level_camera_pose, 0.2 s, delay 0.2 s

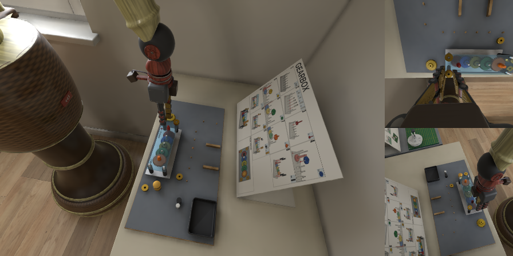R -68 508 397, -1 100 0, -12 0 -99, 20. Base. Camera 606, 5 82 57, 100 -6 0
R483627349499600500488500401020 B500500500

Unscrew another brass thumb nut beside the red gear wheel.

R483627349499600500575500434017
